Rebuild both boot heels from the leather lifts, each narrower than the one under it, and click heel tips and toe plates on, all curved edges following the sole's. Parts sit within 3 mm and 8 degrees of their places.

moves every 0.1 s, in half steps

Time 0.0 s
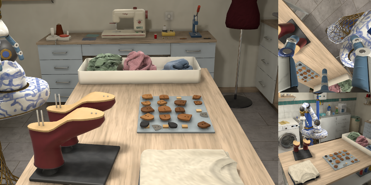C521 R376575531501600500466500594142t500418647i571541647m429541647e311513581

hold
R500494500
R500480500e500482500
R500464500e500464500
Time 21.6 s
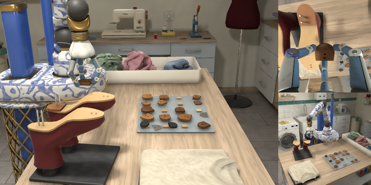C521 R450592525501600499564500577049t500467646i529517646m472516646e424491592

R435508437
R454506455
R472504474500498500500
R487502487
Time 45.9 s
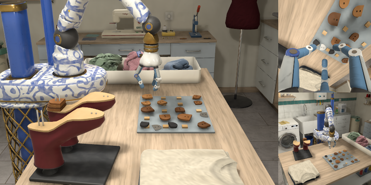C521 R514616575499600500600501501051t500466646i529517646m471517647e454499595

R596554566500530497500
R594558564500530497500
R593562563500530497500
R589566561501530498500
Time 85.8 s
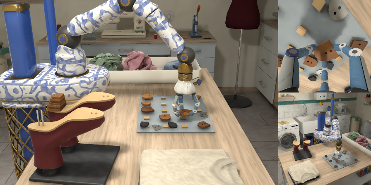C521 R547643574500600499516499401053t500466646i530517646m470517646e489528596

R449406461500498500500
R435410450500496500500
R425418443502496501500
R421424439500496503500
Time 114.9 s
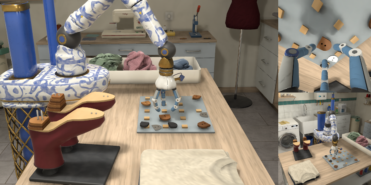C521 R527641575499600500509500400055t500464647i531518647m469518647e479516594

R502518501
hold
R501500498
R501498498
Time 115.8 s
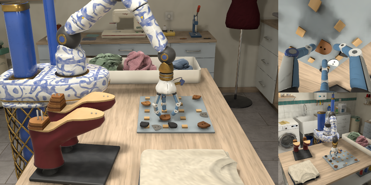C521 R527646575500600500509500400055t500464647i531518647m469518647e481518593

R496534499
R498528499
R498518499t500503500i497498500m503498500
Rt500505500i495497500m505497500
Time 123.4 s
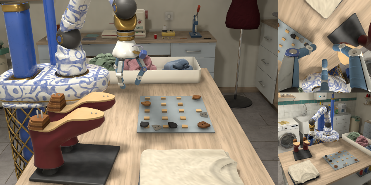C521 R492591517500600499401499484051t500466646i529517646m471517646e455502585

R604530554503484500500
R600540554501484498500
R598548552500486500500
R600552551500486500500
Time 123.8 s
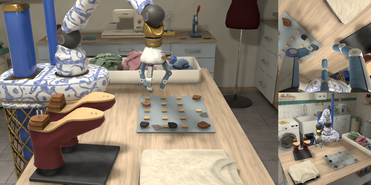C521 R514600529499600500404499472051t500466646i529517646m471517646e465507587

R598556550501484498500
R594558549500484497500
R592562550500484497500
R592564548500484497500
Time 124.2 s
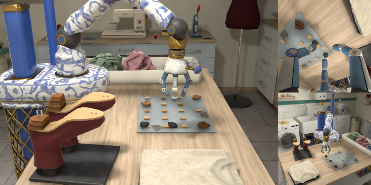C521 R536613540499600500408499461051t500466646i529517646m471517646e478518588

R592566545500484497500
R590568546498486499500
R589572545498486499500
R583576543501486498500
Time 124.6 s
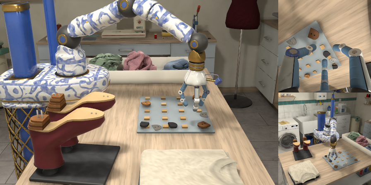C521 R556629550499600500413499450051t500466646i529517646m471517646e490535590

R567574534501488498500
R550568523500492497500
R530552513
R512534504
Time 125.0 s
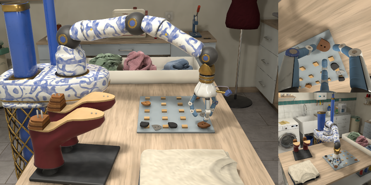C521 R565642555499600500416499446051t500466646i529517646m471517646e497553590

R503516500
hold
hold
hold
hold
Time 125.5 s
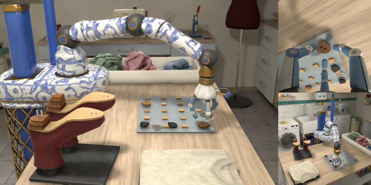C521 R566643555500600500416500446051t500466646i529517646m471517646e497554590

R497516500500498500500
R496532502
R496534502
R499528502t500502500i499499500m502499500
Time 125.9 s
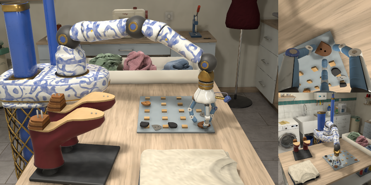C521 R565649555500600500416500445051t500466646i529517646m471517646e498557590

R499518502t500504500i497498500m504498500
R500508500t500504500
Rt500504500i497498500m504498500
Rt500504500i497498500m503498500
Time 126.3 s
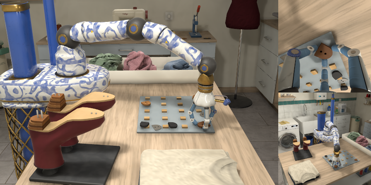C521 R565651555500600500416500445043t500470646i526515646m475515646e498558590

Rt500504500m503498500
Rt500501500
R500496500t500506498i492495497m508495497
R500482500t500511495i486492494m514491493
R497462498t500513495i484491493m516491492
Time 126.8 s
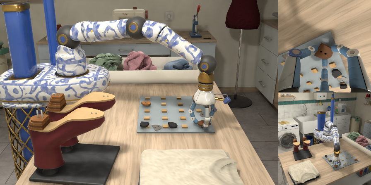C521 R565649555500600500416500445039t500472646i524514646m477514646e498557590

R479434491500502500500m515491493
R461410482500506500500e471404495
R439404471500510500500
R421410462502514501500
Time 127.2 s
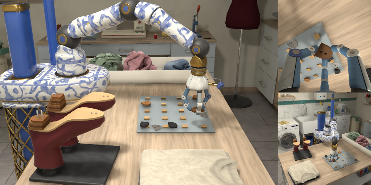C521 R555630550501600500413501450039t500472646i524514646m477514646e492538590

R410418459500516503500
R406424456500516503500
R402428453500516503500
R401430452500516503500
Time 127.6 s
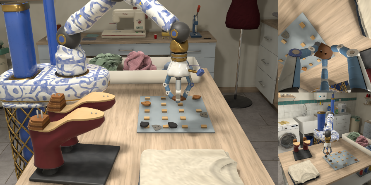C521 R534614541501600499408500461039t500472646i524514646m477514646e479518589

R400434454500516503500
R398438452500516503500
R396438451502518501500
R395440450503518502500
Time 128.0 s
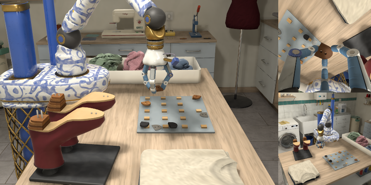C521 R514601532501600500404501472039t500472646i524514646m477514646e465506589

R393446449500516503500
R392454447500516503500
R390462446500516503500
R388472445500516503500
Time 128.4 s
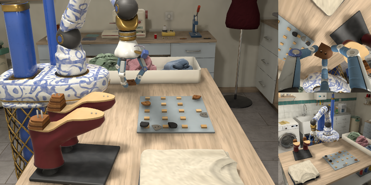C521 R487590519500600500401500486039t500472646i524514646m477514646e454500588

R386486445500516503500
R386496445502516501500
R386500445500516500500
R384500444499516502500
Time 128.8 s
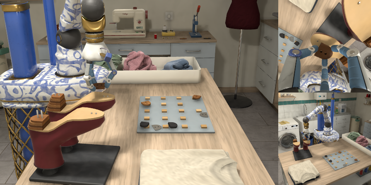C521 R461589507500600501400500498039t500472646i524514646m477514646e447499582

R386498445499516502500
R386500445499516502500e466512459
R386502445499516502500
R387506447500516500500
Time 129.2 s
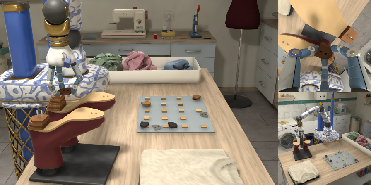C521 R435590495500600501401499510039t500472646i524514646m477514646e440502573

R400514454500512500500
R415518460499508502500
R441516472
R467510485497502500500
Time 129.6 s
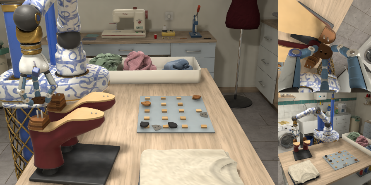C521 R419593487499600501401499515039t500472646i524514646m477514646e434508564

R486504492
hold
hold
hold
hold
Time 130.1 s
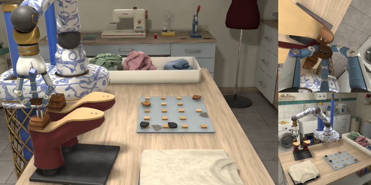C521 R418593486499600500401499516039t500472646i524514646m477514646e434508563

R504502488
R510506477498502499500
R512512471
R509516474
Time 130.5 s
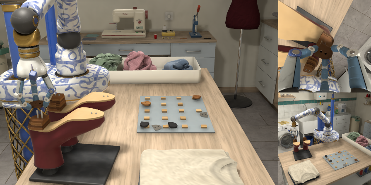C521 R419594483500600500401500517039t500472646i524514646m477514646e434512560

R507516485498500499500
R502514494
R500516500
R500522500
